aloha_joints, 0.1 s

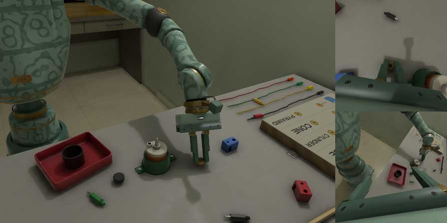R joints 68 36 -43 103 -106 108 -110, 436 -84 294, -19 72 -66, 72 56 40, 110. L joints 69 43 -77 59 -114 49 -18, 662 355 31, 52 -17 -83, -32 -95 -1, 17. Torso joints 367. Base. Camera 1016 7 484, -70 46 -54, 52 85 5
[1.199, 0.755, -1.337, 1.024, -1.986, 0.853, -0.323, 0.16, 1.181, 0.635, -0.742, 1.790, -1.847, 1.878, -1.918, 1.00, 0.367, 0.000, 0.000, 0.000]

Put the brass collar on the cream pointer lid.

[1.267, 0.807, -1.350, 1.119, -2.018, 0.937, -0.287, 0.13, 1.181, 0.635, -0.742, 1.790, -1.847, 1.878, -1.918, 1.00, 0.367, 0.000, 0.000, 0.000]
